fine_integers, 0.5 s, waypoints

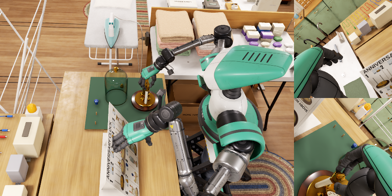R 338 -346 186, 0 -1 -100, 97 26 0, 20, tips 14 28 124, 25 62 126, 6 64 126, -10 40 59, -22 40 53. L 436 240 492, 0 0 -100, -100 0 0, 96, tips 15 12 123, 21 -106 124, 4 -106 125, -13 -107 122, -28 -104 102. Base. Camera 473 801 1336, -8 -67 -73, -100 4 7
33817,-34592,18631,19074,24905,-74,2009,1400,2797,12419,2469,6223,12568,558,6389,12575,-981,3980,5876,-2176,4047,5336,43610,23985,49167,-22212,22209,-53,9600,1504,1202,12308,2109,-10567,12423,400,-10621,12530,-1253,-10690,12154,-2813,-10437,10222,0,0,0

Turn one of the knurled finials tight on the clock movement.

33784,-34620,18654,19072,24906,-71,2766,1411,2615,12417,2347,6783,12542,609,6866,12525,-979,4026,6365,-2189,4041,5727,43637,23980,49166,-22221,22209,6,9600,1504,1202,12308,2109,-10567,12423,400,-10621,12530,-1253,-10690,12154,-2813,-10437,10222,-3,-19,-1
